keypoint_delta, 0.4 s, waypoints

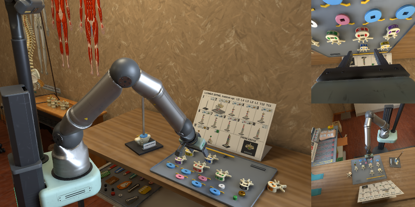R 196 650 1168, 39 79 48, -78 0 63, 66. Base. Camera 754, 0 33 94, 100 1 0

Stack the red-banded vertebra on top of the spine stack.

R500581500500500502499500500 B500500500
